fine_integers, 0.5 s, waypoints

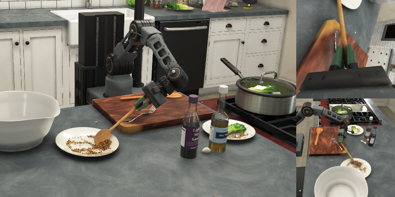R 558 -168 1008, -27 -74 -62, -47 -46 75, 11. Camera 2032 -1020 1638, -81 49 -33, 50 86 5
55767,-16756,100800,21254,-7046,-350,1146

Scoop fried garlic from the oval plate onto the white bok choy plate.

55924,-16641,100129,22814,-10335,2070,0
